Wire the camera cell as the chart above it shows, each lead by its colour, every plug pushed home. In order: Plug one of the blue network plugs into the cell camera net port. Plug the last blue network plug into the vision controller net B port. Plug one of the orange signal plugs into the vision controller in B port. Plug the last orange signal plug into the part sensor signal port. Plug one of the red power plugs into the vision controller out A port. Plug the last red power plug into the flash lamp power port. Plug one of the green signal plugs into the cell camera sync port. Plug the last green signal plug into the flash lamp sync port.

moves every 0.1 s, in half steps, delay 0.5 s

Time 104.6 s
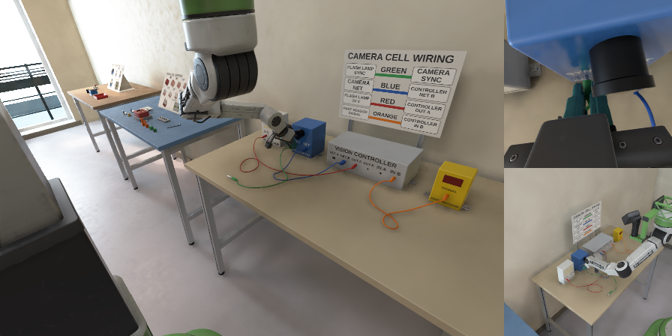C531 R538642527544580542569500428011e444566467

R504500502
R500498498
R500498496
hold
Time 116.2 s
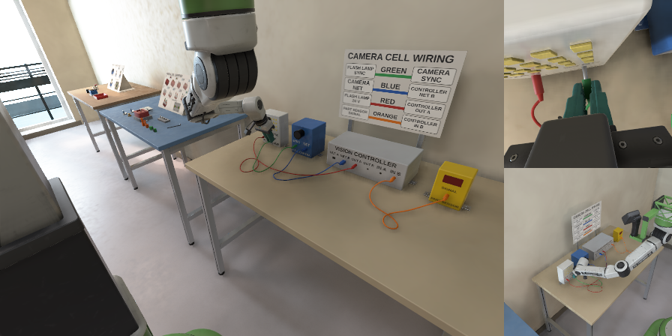C531 R512643550532590529569499427011e448568467

R513498513
R513498513
hold
hold
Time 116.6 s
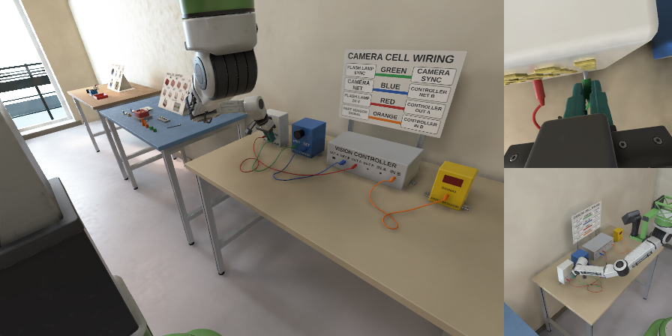C531 R513643551532590529569499427011e450568468

R504498502
R500498498
hold
R500498498
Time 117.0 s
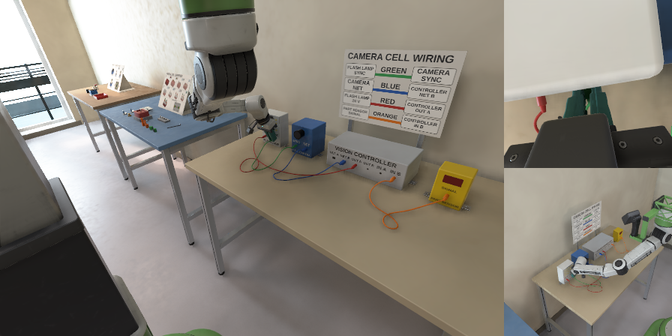C531 R515643553532590529569499427011e452568470

hold
hold
R500500498500500500514
R500500498500500500511
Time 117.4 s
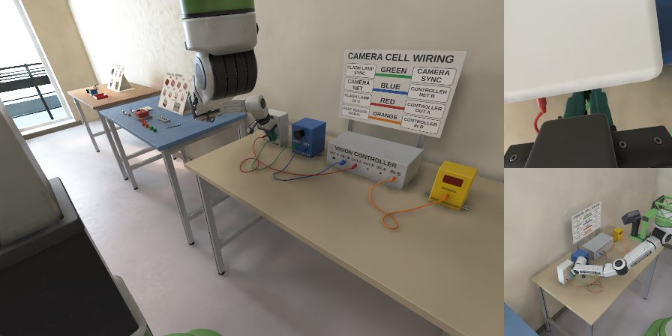C531 R515643553532590530569500427011e452568469

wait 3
R500498500
hold
hold
R489476489500500500506
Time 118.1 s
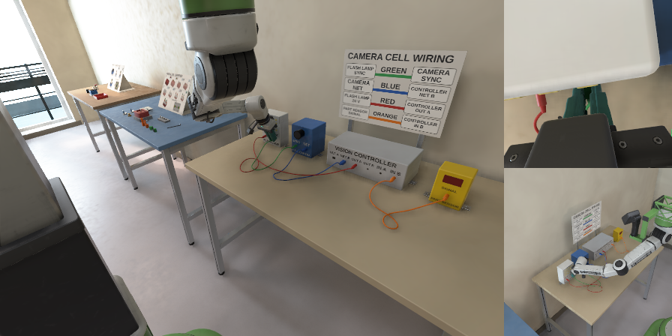C531 R515643552532590530569500428012e451568469

R475450474500500500538e446474487
R460430462e423464476
R455426450e418464468
R450428443502500498500e415468456
R447430439e416472448
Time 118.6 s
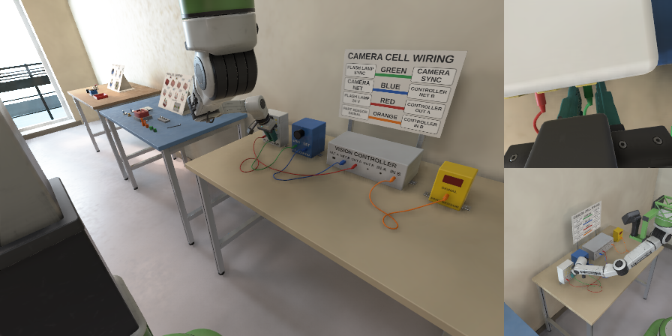C531 R515643552532590530569500427022e451568469

R447432437502500496500e420474442
R449436437502502496500e428476441
R456446446502502496500e442480448
R467460457502500498500e457484458
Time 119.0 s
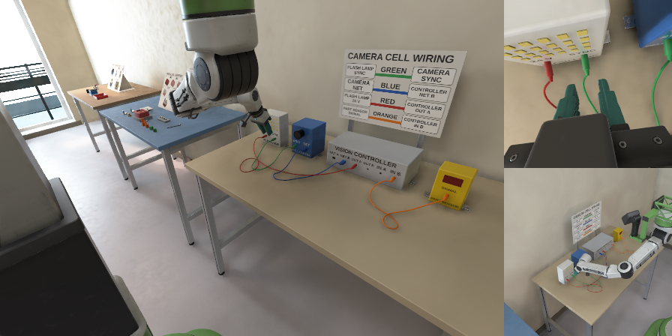C531 R507628544532590531569500428033e437562465

R481478476
R493492491
hold
hold
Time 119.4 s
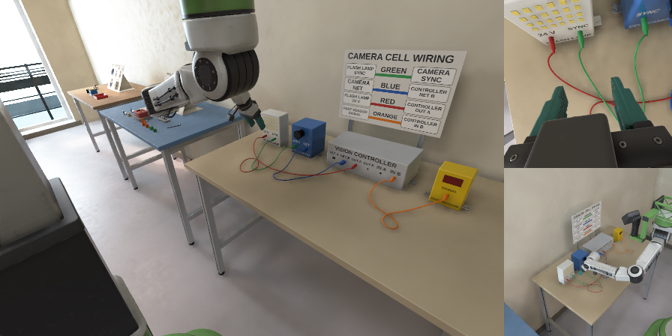C531 R496615531534588533569500427060e420556454

hold
hold
hold
hold
